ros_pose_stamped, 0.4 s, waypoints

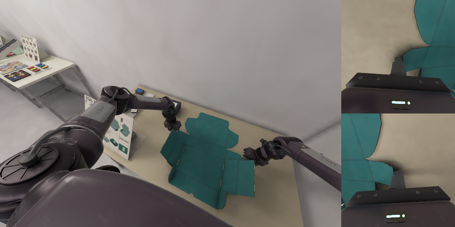R 546 -265 18, 0 24 -97, 0 -97 -24, 0. L 545 198 18, 0 -25 -97, 0 -97 25, 0. Base. Head 26 49. Camera 130 34 748, 59 29 -75, 43 -90 0
right_pose: {position: {x: 0.5461, y: -0.2650, z: 0.0177}, orientation: {x: -0.993, y: -0.001, z: 0.000, w: 0.122}}
right_gripper: {position: 0.0000}
left_pose: {position: {x: 0.5445, y: 0.1976, z: 0.0182}, orientation: {x: 0.992, y: 0.001, z: -0.001, w: 0.125}}
left_gripper: {position: 0.0000}
base: {forward: 0.0000, left: 0.0000, turn_left: 0.000}
head: {pan: 0.449, tilt: 0.849}

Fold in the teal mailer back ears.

right_pose: {position: {x: 0.5450, y: -0.2504, z: 0.0475}, orientation: {x: -0.992, y: 0.000, z: -0.001, w: 0.122}}
right_gripper: {position: 0.0003}
left_pose: {position: {x: 0.5441, y: 0.1824, z: 0.0485}, orientation: {x: 0.992, y: 0.002, z: 0.001, w: 0.124}}
base: {forward: -0.0001, left: 0.0000, turn_left: 0.000}
